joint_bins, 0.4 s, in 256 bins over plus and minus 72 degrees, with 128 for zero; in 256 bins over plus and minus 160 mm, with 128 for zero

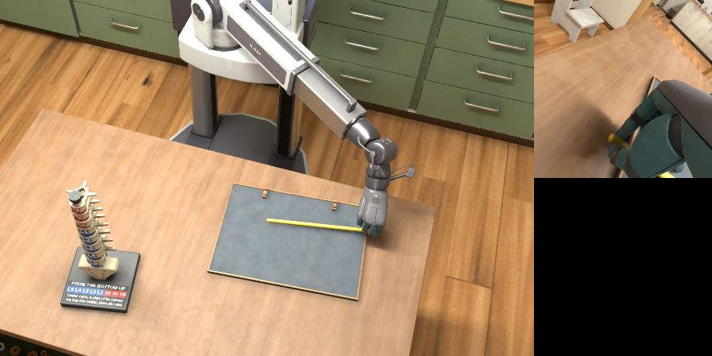R joints -58 83 179 -31 -59 60, 507 592 28, 0 3 -100, 99 14 1, 0, tips 15 39 121, 16 59 122, 6 35 83, -9 30 74, -17 31 65. Torso joints 629. Base. Camera 1570 564 1615, -58 -15 -80, -29 96 3

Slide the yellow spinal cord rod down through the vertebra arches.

133 135 102 142 135 124 0 128 128 128 128 129 128 128 128 126 128 127 125 128 128 125 128 128 128 128
